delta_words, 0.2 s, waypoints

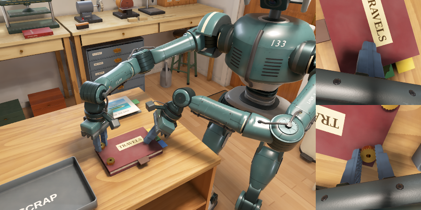R -187 575 623, 0 100 0, -44 0 -90, 23. L -30 576 654, -57 82 -6, -9 0 100, 0. Base. Camera 617, 1 55 84, 100 -1 0

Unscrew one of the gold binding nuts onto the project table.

R down 1 ccw 30 tipright 1 close 10 L down 4 tipaway 0 B500500500
